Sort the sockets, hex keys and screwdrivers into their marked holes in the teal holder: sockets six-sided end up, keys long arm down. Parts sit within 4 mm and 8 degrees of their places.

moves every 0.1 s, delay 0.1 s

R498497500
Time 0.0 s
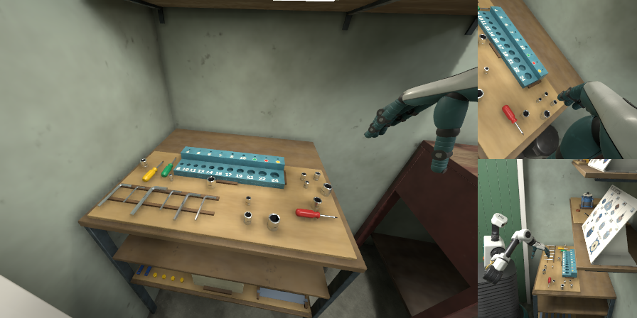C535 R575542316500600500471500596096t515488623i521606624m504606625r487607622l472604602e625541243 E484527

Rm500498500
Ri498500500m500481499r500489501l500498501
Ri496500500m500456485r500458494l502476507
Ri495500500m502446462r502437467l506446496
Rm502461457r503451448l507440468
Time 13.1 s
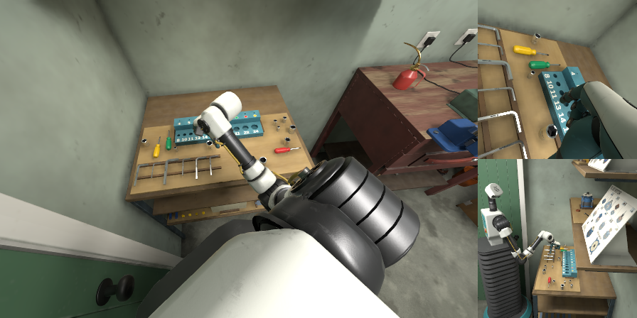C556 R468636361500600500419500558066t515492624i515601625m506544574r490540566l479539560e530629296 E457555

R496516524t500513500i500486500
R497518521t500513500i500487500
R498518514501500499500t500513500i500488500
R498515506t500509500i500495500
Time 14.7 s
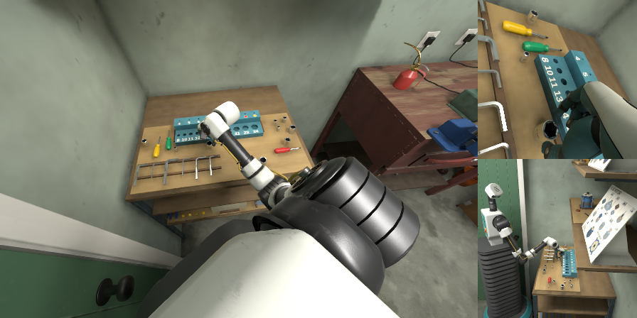C556 R467653371501600500418500558024t515520624i516574625m506544574r490540566l478539559e530629297 E457555

R499504499
hold
hold
hold
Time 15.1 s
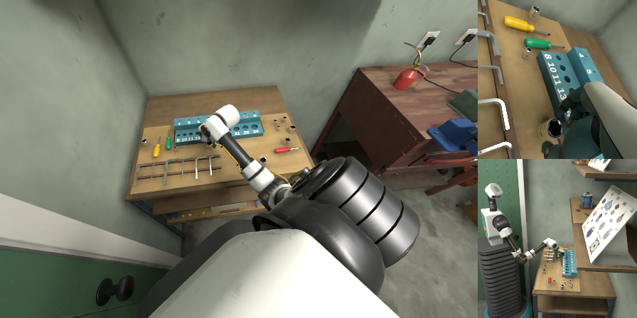C556 R467656371501600500418500558024t515520624i516574625m506544574r490540566l478539559e530629296 E457555

Rt500505500i499497500
hold
Rt500505500i500497500
Rt500504500i500496500
Rt500504500
Rt500504500i500497500
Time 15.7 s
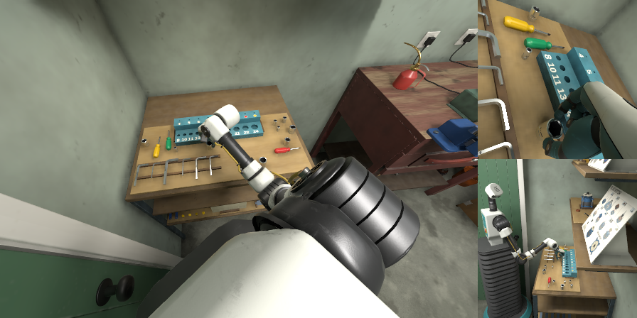C556 R467655371501600500418500558017t515525624i515571625m506543574r490540566l478539559e530629296 E457555

Rt500499500i500496500
Rt500502500i500498500
Rt501507498i501494499m500500498r500500498l501500499
Rt501512497i501491498m500500497r500500497l501500497
R500494499t501512497i501490498m500500497r500500497
R501486499i501488497m500500497r500500497l501500497
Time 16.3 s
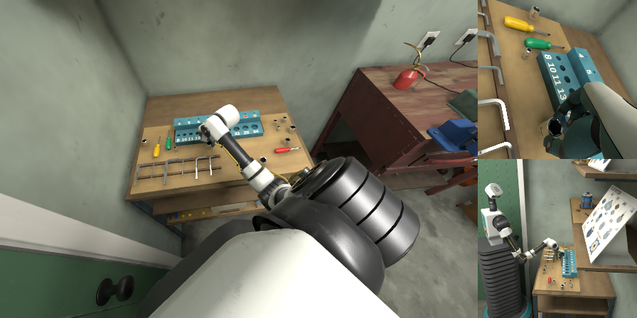C556 R467655371501600500418500558013t515528624i515568625m506544572r490540564l479539558e530629296 E457555

R506478504502499499500m500500497r500500497
R516475511504496498500m500500497r500500497l500500498
R528477519507493497500m500500497r500500497l500500498
R537482525509490495500
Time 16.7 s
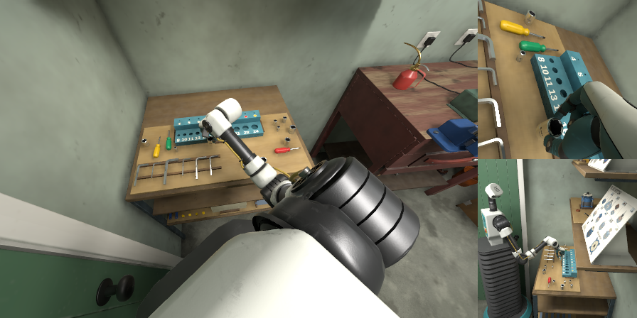C556 R470649374502600503417500556012t516529624i515568625m506544569r490540561l479539555e534627300 E457555

R541487528510489494500t500511497m500500497r500501497l500501498
R542491529510489494500
R538496528509491495500m500500497l500501498
R531501524508493496500m500501498r499501499
